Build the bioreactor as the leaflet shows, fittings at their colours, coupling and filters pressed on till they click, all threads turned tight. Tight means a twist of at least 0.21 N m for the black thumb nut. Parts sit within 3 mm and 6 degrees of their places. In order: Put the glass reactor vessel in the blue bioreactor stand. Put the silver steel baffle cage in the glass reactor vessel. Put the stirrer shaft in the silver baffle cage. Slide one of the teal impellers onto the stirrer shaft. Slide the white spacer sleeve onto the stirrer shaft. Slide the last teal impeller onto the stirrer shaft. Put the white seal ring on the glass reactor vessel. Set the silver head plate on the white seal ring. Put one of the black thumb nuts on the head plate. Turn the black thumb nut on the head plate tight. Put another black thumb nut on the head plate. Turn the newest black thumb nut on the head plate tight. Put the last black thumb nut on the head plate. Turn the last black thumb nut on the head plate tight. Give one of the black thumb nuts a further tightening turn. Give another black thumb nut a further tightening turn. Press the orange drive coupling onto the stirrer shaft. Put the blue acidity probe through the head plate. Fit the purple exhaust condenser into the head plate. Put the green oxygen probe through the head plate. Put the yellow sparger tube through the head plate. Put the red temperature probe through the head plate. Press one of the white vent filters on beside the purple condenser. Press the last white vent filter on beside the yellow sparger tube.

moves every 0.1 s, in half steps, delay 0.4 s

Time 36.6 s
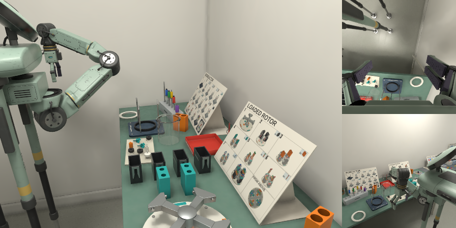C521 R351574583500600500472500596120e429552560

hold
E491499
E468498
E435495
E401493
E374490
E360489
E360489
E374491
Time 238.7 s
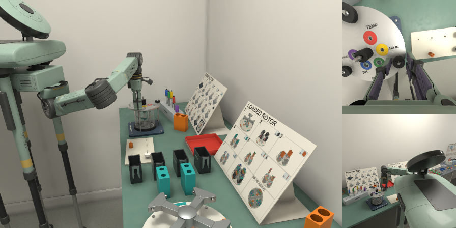C521 R457612578500600500511500401037e433570492

R500500500500378500500e498496500
R500500500500378500500e502502502
R500500500500374500500e498494500
R500500500500378500500e500500500
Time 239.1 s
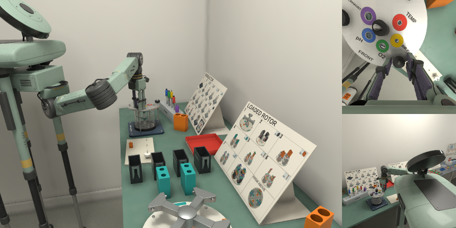C521 R457612578500600500584500446037e433570492

R500500500500380500500e498496500
R500500500500376500500e504508502
R500500500500376500500e502500502
R500500500500376500500e500496502
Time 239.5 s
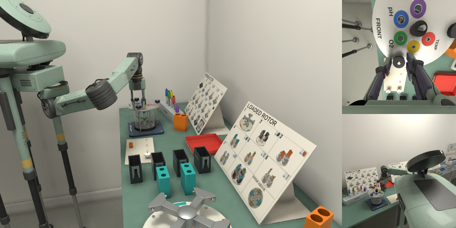C521 R457612578500600500595500532037e433570493

R500500500500376500500e500498502
R500500500500376500500e498496500
R500500500500378500500e502504502
R500500500500378500500
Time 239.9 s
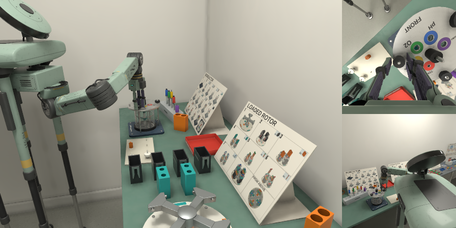C521 R457612578500600500536500593037e434571493

R500500500500384500500
R502500500500426500500
R500500500498480500484
R500500500498546500500
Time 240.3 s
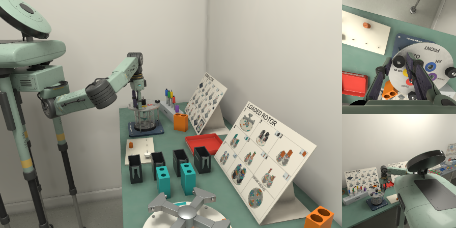C521 R457611578500600500449500586037e434570493

R500500500500594500500e482458492
R500500500500618500500
R498500500500622500500
R498500500500624500500
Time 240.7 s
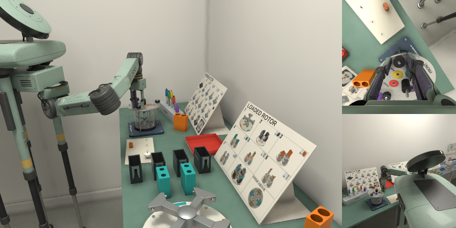C521 R457611578500600500413500549036e436576494

R498500500500624500500e480464498
R498500500500626500492e486476500
R498500500500622500500e498496500
R498500502500624500500e498494500
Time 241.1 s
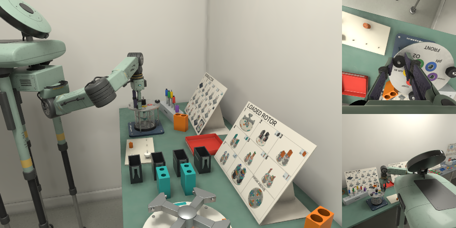C521 R457612578499600500471500596027e432567493

R500500502500622500500e500498500
R500500502500622500500e504508500
R500500502500624500500e500500500
R500500502500622500500e500500502
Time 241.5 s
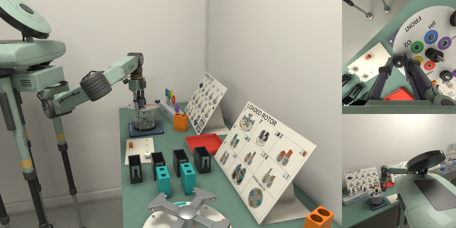C521 R457612577499600500556500583026e429562492

R500500502500626500500e498496502
R502500502500622500500e500498502
R502500502500626500500e506508502
R502500502500624500500e502500502
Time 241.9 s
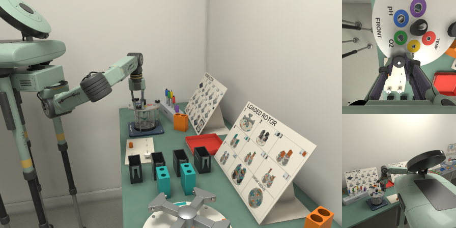C521 R457612577500600500600500510026e429562492

R502500502500624500500e500498502
R502500500500622500500e500498502
R502500500500624500500e500498502
R502500500500626500500e504506502
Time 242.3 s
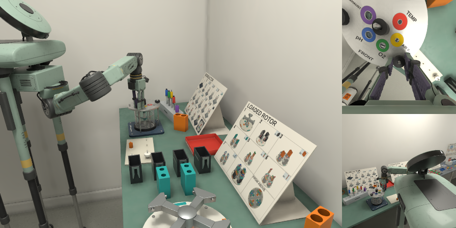C521 R457612578500600501570500428026e429562492

R502500500500624500500e502502502
R502500498500624500500e500498502
R502500498500624500500e496490502
R502500498500622500500e498494502
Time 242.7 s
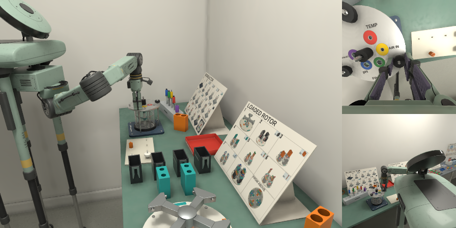C521 R457612578500600500487500401026e429561492

R500500498500614500500
R500500498500576500500
hold
R500500498500506500500
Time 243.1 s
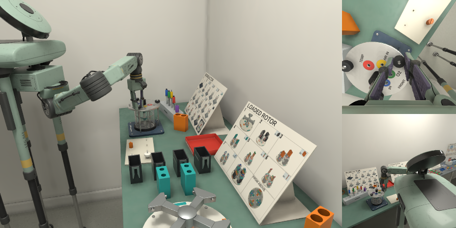C521 R457612578501600500415500448026e429561492

hold
hold
R500500498500452500510e514528498
R500500498500404500500
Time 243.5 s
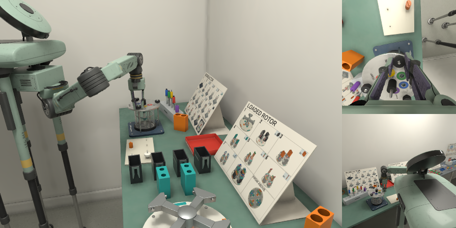C521 R457612578500600500400500500026e427557493

R500500498500382500500
R500500500500382500500e526552502
R500500502500380500500
R500500500500382500500e508518502
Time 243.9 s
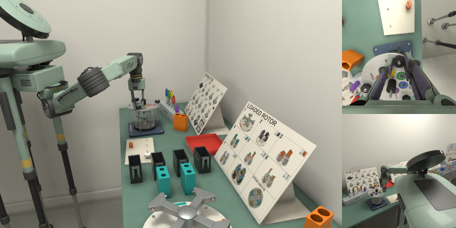C521 R457612578500600500401500490027e428559493

R500500500500382500500e498496500
R498500500498382500500e498494500
R500500502500382500500e502504500
R500500500500382500500e502506500
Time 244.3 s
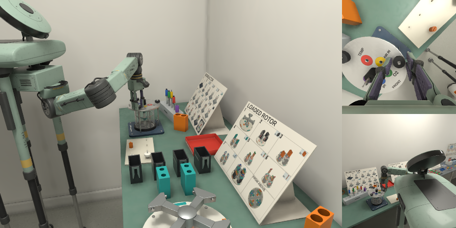C521 R457612578500600500442500418037e433570492

R500500500500384500500e500502498
R500500500500380500500e500500500
R500500500500382500500e496492498
R500500500500382500500e500502498
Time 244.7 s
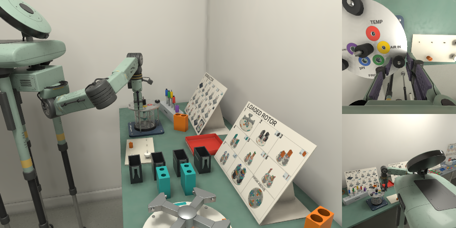C521 R457612578500600500524500403037e433570493

R500500500500382500500e500498500
R500500500500384500500e502504500
R500500500500384500500e498494500
R500500500500382500500e502506500
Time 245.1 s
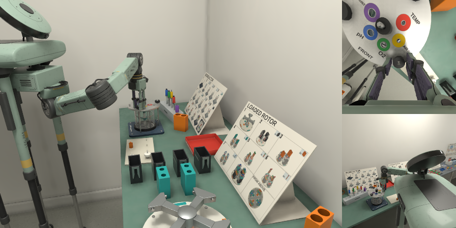C521 R457612578500600500588500453037e433570492

R500500500500384500500e500498502
R500500500500382500500e500500502
R500500500500384500500e498494500
R500500500500382500500e502502502
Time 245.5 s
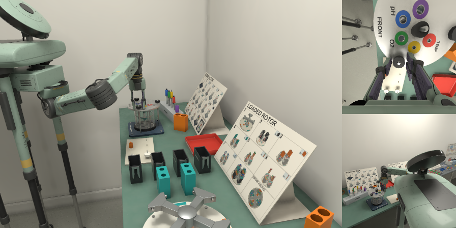C521 R457612578500600500593500536037e433570492

R500500500500382500500e500498502
R500500500500390500500
R500500500500432500500
R500500500500482500484
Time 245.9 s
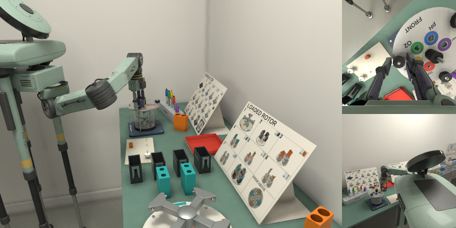C521 R457612578500600500535500594037e433570493

R500500500498542500500
R500500498498588500500
R500500500500612500500e476450494
R500500500502614500500
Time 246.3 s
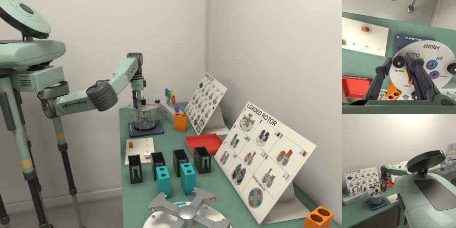C521 R457612578500600500465500594037e434572493

R500500500500616500500e482466498
R500500502500614500500e492484500
R500500502500616500492e500500500
R500500502500614500500e500500500
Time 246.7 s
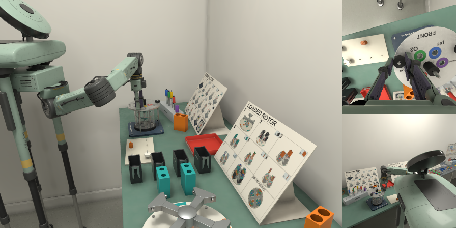C521 R457612578500600499515501599028e432566493

R500500502500614500500e502504500
R500500502500616498500e504508500
R502500502500616498500e500500500
R502498502500614500500e502504500
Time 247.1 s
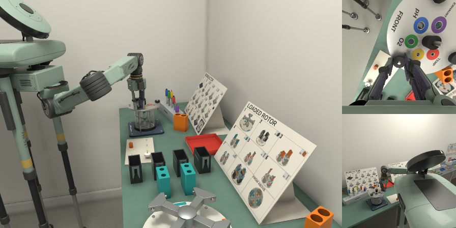C521 R457612577499600500583501555027e429561492

R502498502500616498500e498494500
R502498500500614498500e500500500
R502498500500614500500e498496502
R502498500500616500500e500500502
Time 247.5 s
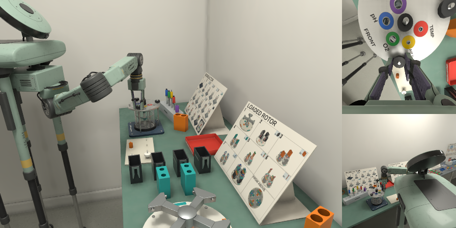C521 R457612578500600500597501476027e429562492

R502498500500614498500e502502502
R502498500498616500500e502498502
R502498500498614500500e504504502
R502498498498608500500e498494502
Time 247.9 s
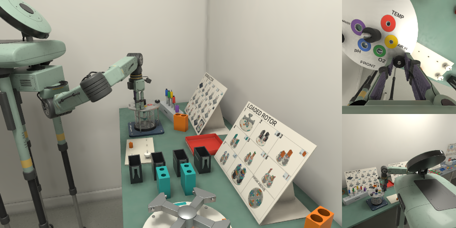C521 R457612578500600501547501412026e429562492

R502498498498568500500
R500498498498530500500
hold
hold
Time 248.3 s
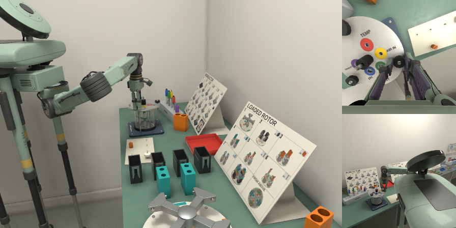C521 R457612578500600500467500406026e430563492

R500498498500526500500e506510500
R500498498500550500500e508514500
R500498498500562500500
R500498498498560500500
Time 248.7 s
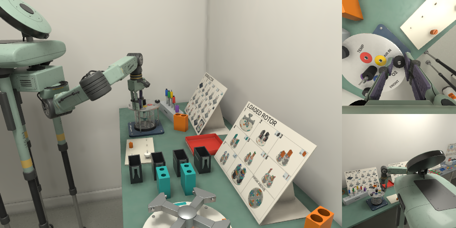C521 R457612578500600500440500420026e429561492

R500498498498540500500
hold
hold
hold
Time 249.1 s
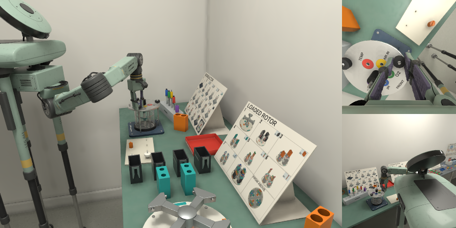C521 R457612578500600500421500438027e430562492

R498498500500502500510
hold
hold
hold
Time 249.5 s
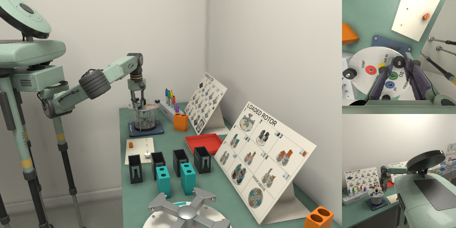C521 R457612578500600500412500452027e428560493

hold
hold
R500472504500492500500
R498444514500478500500e506490516
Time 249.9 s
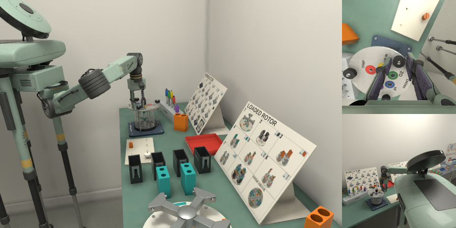C521 R457612578500600500412500453037e428559493

R494430538500442500503e526498538
R489438560500408500500e545508559
R487456574500388500500e553518571
R485476576500384500500e553526575
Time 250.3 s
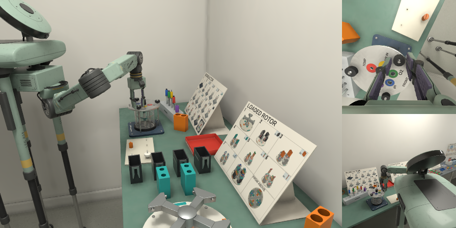C521 R457608578500600500414500450037e428559493

R485494576500382502500e551532577
R485508574500384500500e541526573
R485526574500384500500e529514566
R487540572500388500500e527522564
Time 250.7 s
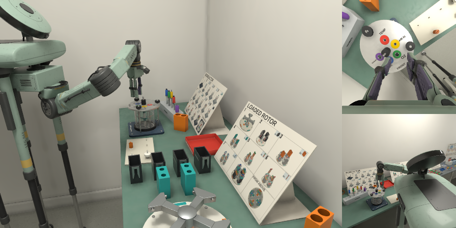C521 R455597591501600500463500407040e436560503

R491544556500412500500e521522546
R492544538502440500500e508506526
R496544516502470500500e500498504
R498542504e502510494
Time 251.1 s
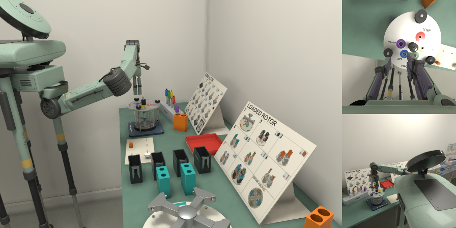C521 R452600606500600499545500410040e445565519

R500530500
R500510500500500500481
hold
hold
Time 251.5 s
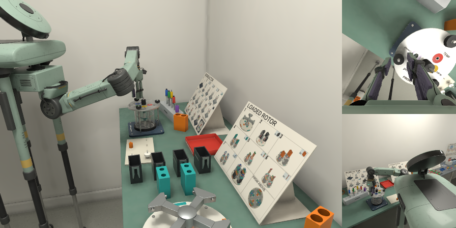C521 R450609613500600499575500433040e447567526

hold
R502500498
hold
hold
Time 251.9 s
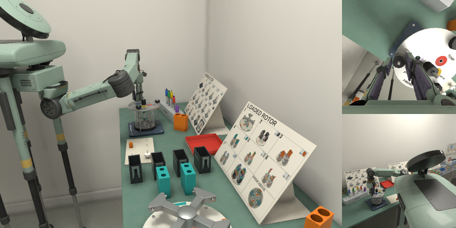C521 R450612613500600500575500434030e448569525

R502500498500502500490
hold
hold
hold
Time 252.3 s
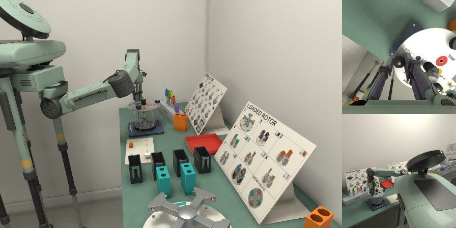C521 R450612614500600500575500434027e448569525

hold
R502500498500542500500
R502500498500582498500
R502500498500602498500
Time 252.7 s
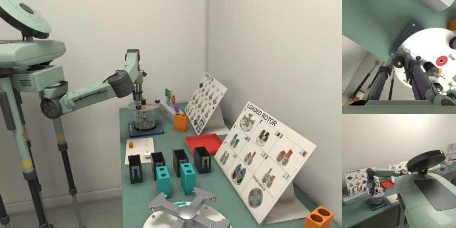C521 R450612614500600500575500433027e448569525

R502500498500604500500e484466494
R502500498500602500500e496492498
R502500498500596500500e500500500
R500500498500564500500
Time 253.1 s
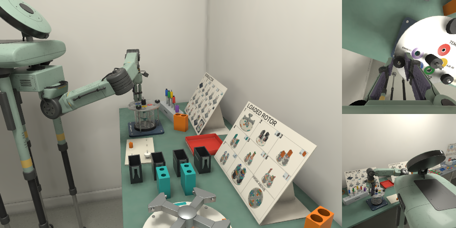C521 R450612613500600500546500411027e446566524

hold
hold
hold
R498500500500504500510
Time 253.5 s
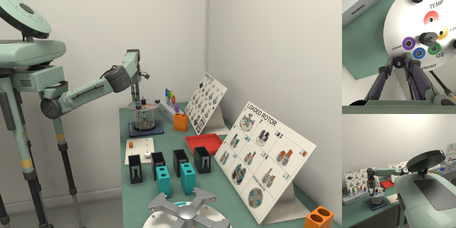C521 R451612613500600500480500402027e445562524

hold
hold
hold
hold
hold
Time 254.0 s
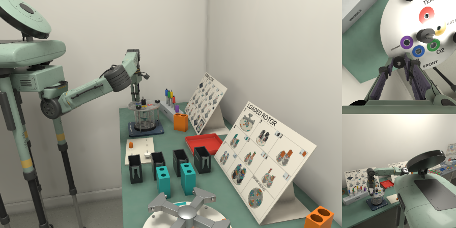C521 R450612613500600500476500403027e444562523

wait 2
R504476500500498500500
R510450498500492500503
R534428488500476500500
R562430475498456500500
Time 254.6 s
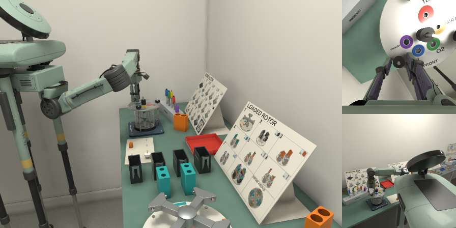C521 R450612613500600500474500403037e444561523

R590458465498436500500
R601494461500426500500
R601528461500426500500
R588548465500436500500
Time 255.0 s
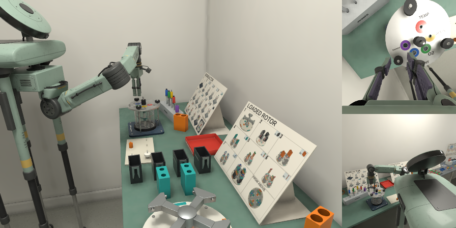C521 R455601611500600500486500401040e443559524

R560548477498456498500e508530490
R536540488498474498500e500506492
R516540494500488498500e498502490
R504540498
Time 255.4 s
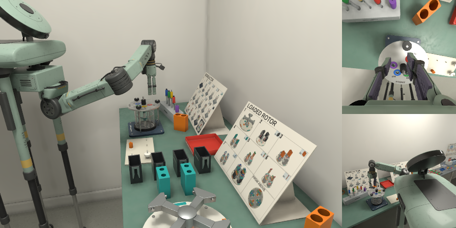C521 R475600604499600500536500407040e446565523

R500530500
R500510500500500498481
hold
R500498500500500500500
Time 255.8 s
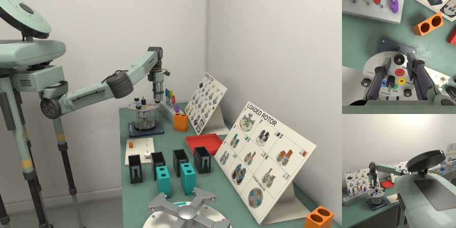C521 R482609601500600500551500414040e447568521

hold
hold
hold
hold
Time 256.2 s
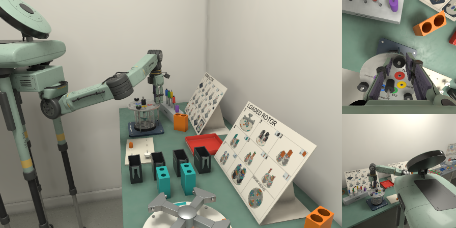C521 R481612601501600500551499414030e447570520

R500500500500500500490
hold
hold
hold
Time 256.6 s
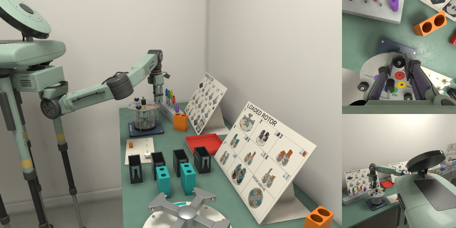C521 R481612601500600500551500414027e447570520

hold
R500500500500542500500
R500500500500582500500
R500500500500600500500
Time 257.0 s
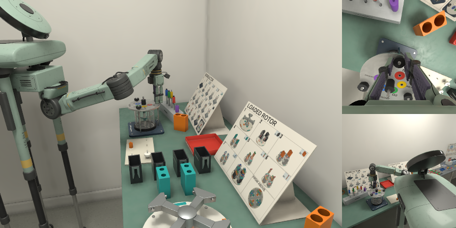C521 R481612601500600500551500414027e447570520

R500500500500602500500
R500500500500604500500
R498500500500598500500
R498500502500564500500
